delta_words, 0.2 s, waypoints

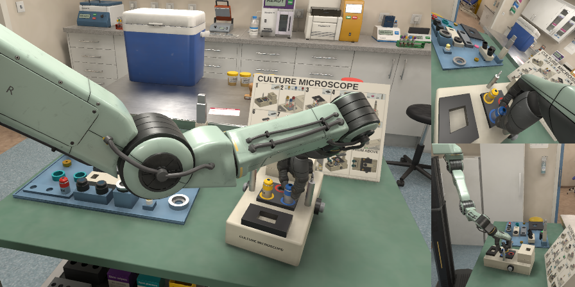R 186 443 656, 0 100 2, -28 -2 96, 7, tips 17 38 149, 23 76 150, 8 53 84, -13 51 74. Camera 561, 1 45 89, 100 -3 0

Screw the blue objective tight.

R left 1 down 1 tipaway 0 open 7t502495499i498505499m500500499r500500499
